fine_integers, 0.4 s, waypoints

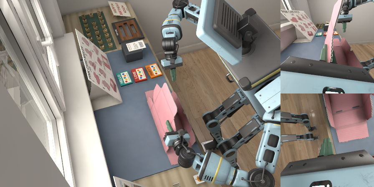R 353 -216 90, 1 46 -89, 100 -4 -1, 0. L 501 86 141, 0 -99 -13, -95 4 -30, 2. Base. Camera 812 767 1326, -15 -60 -79, -95 30 -4
35336,-21564,8978,-19910,-19153,-4847,0,50078,8571,14089,11340,-15427,13551,241,0,0,0

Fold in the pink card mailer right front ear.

35416,-21525,9062,-19906,-19147,-4849,44,55519,8535,14489,13269,-12670,10454,45,11,9,-4
